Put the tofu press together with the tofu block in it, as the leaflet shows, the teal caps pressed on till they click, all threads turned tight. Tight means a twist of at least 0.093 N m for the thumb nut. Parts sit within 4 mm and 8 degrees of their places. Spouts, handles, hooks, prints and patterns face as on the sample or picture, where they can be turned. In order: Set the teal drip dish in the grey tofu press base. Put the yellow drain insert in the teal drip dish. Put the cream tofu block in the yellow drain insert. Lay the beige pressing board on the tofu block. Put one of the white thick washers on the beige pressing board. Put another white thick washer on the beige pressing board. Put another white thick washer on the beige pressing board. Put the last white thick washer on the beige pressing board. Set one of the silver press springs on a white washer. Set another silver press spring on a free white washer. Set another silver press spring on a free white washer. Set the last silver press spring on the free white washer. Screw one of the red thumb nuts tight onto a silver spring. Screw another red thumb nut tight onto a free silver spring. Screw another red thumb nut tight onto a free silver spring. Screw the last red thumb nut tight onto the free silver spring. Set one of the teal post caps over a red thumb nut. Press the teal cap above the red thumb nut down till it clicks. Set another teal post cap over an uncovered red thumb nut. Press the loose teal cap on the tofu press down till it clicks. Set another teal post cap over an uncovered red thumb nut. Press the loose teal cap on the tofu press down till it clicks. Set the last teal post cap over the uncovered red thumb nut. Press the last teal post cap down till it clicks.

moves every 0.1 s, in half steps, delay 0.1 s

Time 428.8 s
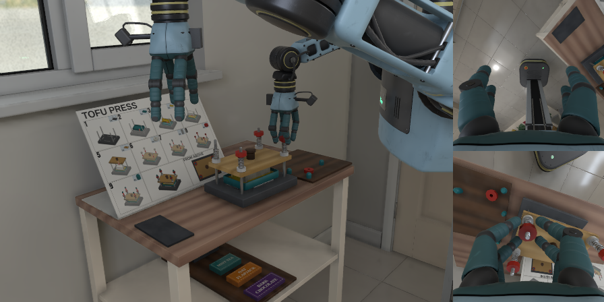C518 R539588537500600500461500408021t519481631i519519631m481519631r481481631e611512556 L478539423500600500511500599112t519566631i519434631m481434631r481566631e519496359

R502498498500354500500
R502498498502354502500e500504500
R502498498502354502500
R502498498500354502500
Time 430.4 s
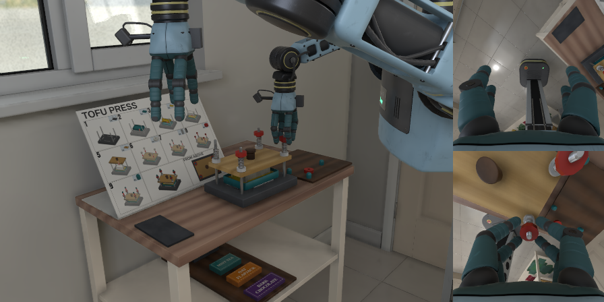C518 R539589537500600500529500596021t519481631i519519631m481519631r481481631e611512556 L478539423500600500511500599112t519566631i519434631m481434631r481566631e519496359

R500498498500354500500
R500498498500354500500
R500498498500354500500
R502498498500354500500
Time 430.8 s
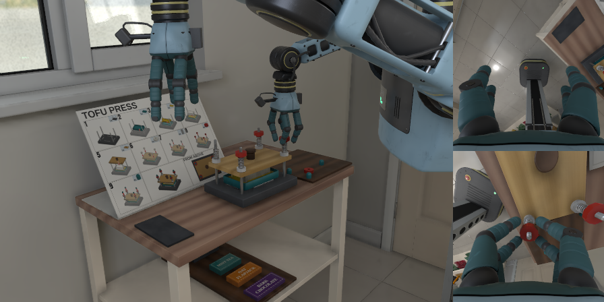C518 R539589537500600500450500587021t519481631i519519631m481519631r481481631e611513556 L478539423500600500511500599112t519566631i519434631m481434631r481566631e519496359

R502498498500354500500
R502498498500360500500t500506500i500495500m500495500r500505500
R502500498500388500500
R502500498500422500500t500506500i500495500m500495500r500506500e500508502
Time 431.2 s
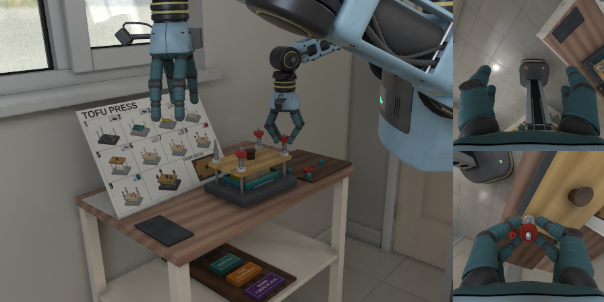C518 R539588537500600500403500524019t519482631i519518631m481518631r481482631e611512556 L478539423500600500511500599112t519566631i519434631m481434631r481566631e519496359

R502498498500458500500t500506500i500495500m500495500r500506500
Rt500506500i500495500m500495500r500506500
Rt500506500i500495500m500495500r500501500
Rt500506500i500495500m500494500
